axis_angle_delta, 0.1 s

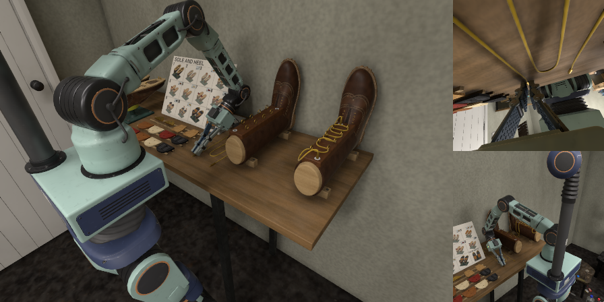R 365 102 22, -78 14 -60, -17 -98 0, 7. Base. Camera -147 -558 534, 60 59 -54, 66 -75 -8

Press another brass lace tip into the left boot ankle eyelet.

position: 0.0 0.0 0.0; rotation: 0.63 -0.77 -0.09 0.1; gripper: 0.0
base: 0.0 0.0 0.0
